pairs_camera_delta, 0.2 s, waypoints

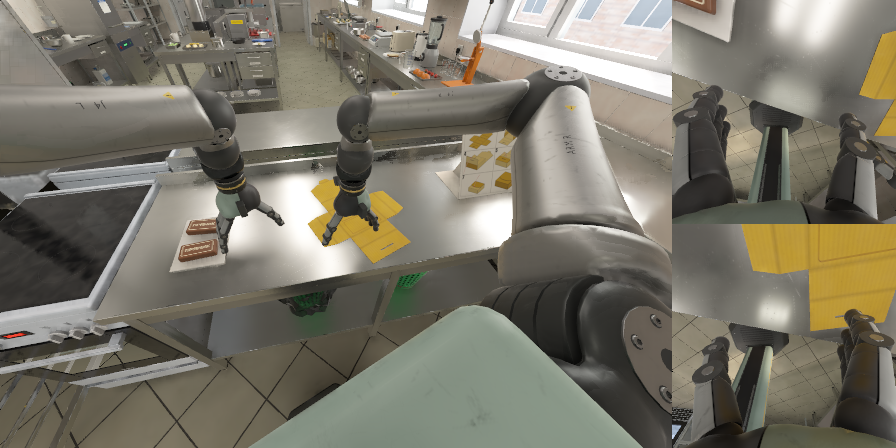R 38 19 627, 0 68 73, 88 -35 32, 126, tips 0 -75 145, 23 74 147, 0 74 147, -23 74 147. L -218 19 580, 0 68 74, 88 -35 32, 126, tips 0 76 145, 23 -74 147, 0 -74 147, -23 -74 147. Base. Camera 605, 0 -68 -74

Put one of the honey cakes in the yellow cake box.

R: position x=-2 y=+0 z=+1 rotation rx=+0.0 ry=+0.1 rz=-0.1 | L: position x=-2 y=+0 z=+1 | base forward=+32 left=+34 turn_left=-2.8
